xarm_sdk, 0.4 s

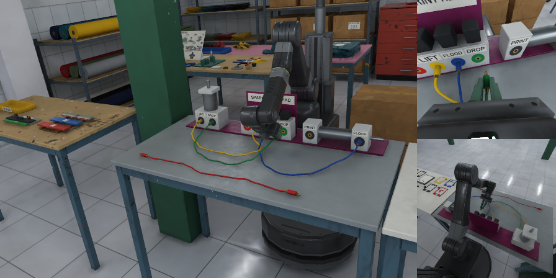R 457 16 69, -75 11 -65, 15 99 1, 14. Base. Camera 1736 579 684, -75 -53 -40, -54 83 -11
arm.set_servo_cartesian([456.7, 16.1, 69.2, 179.4, -49.1, 172.1])
arm.set_gripper_position(106)
base.move(0.0, 0.0, 0.0)

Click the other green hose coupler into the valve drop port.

arm.set_servo_cartesian([420.1, 7.6, 59.6, 180.2, -49.5, 179.8])
arm.set_gripper_position(3)
base.move(0.1, 0.0, 0.0)
